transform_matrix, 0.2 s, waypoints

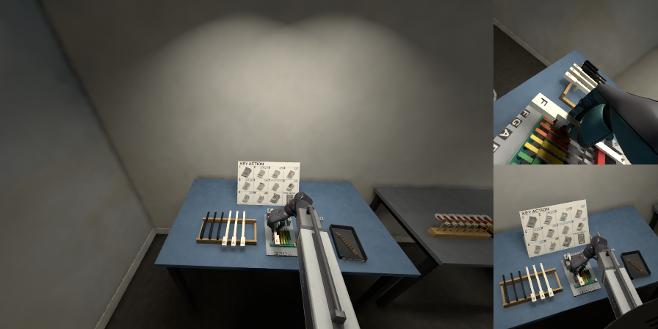R 587 36 95, -2 2 -100, 2 100 2, 8, tips 15 36 122, 23 59 122, 7 60 122, -8 29 71, -16 29 62. Base. Camera 43 173 872, 83 2 -56, 3 -100 0
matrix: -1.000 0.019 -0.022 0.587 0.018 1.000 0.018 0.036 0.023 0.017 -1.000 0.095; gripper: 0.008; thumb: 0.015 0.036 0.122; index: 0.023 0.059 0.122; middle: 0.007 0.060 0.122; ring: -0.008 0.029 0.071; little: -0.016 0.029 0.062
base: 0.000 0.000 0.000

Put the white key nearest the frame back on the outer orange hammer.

matrix: -1.000 0.019 -0.022 0.588 0.019 1.000 0.018 0.037 0.023 0.017 -1.000 0.095; gripper: 0.012; thumb: 0.015 0.034 0.122; index: 0.024 0.061 0.122; middle: 0.007 0.061 0.122; ring: -0.008 0.029 0.070; little: -0.015 0.029 0.062
